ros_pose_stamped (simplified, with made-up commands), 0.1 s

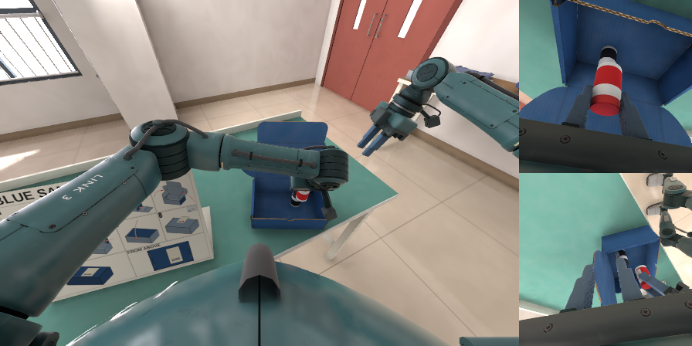R 533 -315 236, -2 33 -94, -100 3 3, 30. L 454 -135 149, 49 0 -87, 0 100 0, 35. Base. Head 0 46. Camera 110 0 565, 70 0 -72, 0 -100 0
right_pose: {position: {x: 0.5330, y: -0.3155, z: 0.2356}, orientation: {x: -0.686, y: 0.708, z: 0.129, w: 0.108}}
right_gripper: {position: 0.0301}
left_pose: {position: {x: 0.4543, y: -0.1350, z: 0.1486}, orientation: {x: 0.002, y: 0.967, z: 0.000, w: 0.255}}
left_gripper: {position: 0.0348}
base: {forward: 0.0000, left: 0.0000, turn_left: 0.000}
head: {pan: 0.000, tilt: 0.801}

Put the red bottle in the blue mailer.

right_pose: {position: {x: 0.5330, y: -0.3153, z: 0.2357}, orientation: {x: -0.686, y: 0.708, z: 0.128, w: 0.108}}
left_pose: {position: {x: 0.4554, y: -0.1340, z: 0.1116}, orientation: {x: 0.002, y: 0.967, z: 0.000, w: 0.255}}
left_gripper: {position: 0.0216}
base: {forward: 0.0001, left: 0.0000, turn_left: 0.000}
